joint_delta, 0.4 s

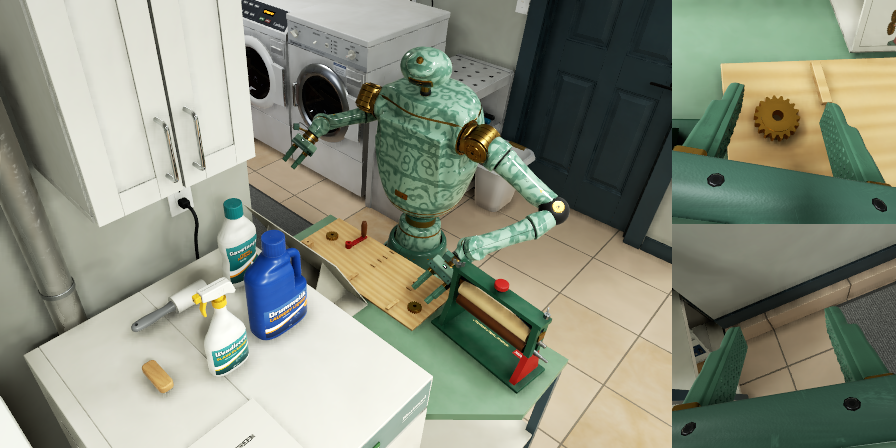R joints -52 19 50 127 -129 46 -29, 239 -531 875, 74 -16 -65, -21 -98 1, 62. L joints -10 67 -13 119 -163 27 29, 465 344 873, 79 -26 -56, -32 -95 0, 60. Torso joints 327. Base. Camera 1542 1003 2098, -57 -55 -61, -70 71 1

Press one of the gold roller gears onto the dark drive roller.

L500488498494493498498500 B500500500
